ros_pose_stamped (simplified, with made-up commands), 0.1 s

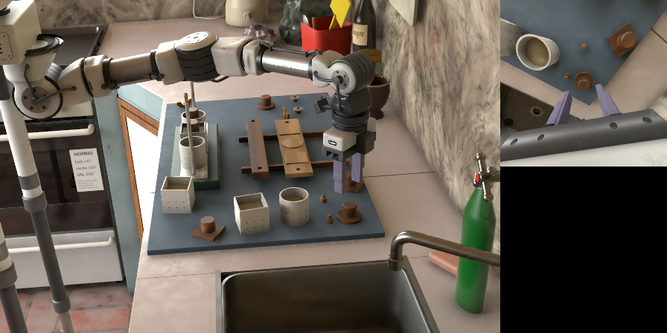R 866 -270 96, -1 0 -100, 71 70 0, 46. Base. Camera 641 -1421 767, 3 88 -48, 100 -6 -6
pose: {position: {x: 0.8661, y: -0.2701, z: 0.0958}, orientation: {x: -0.385, y: -0.923, z: -0.001, w: 0.004}}
gripper: {position: 0.0462}
base: {forward: 0.0000, left: 0.0000, turn_left: 0.000}

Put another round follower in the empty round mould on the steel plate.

pose: {position: {x: 0.8687, y: -0.2733, z: 0.0818}, orientation: {x: -0.384, y: -0.923, z: -0.001, w: 0.000}}
base: {forward: -0.0001, left: 0.0000, turn_left: 0.000}
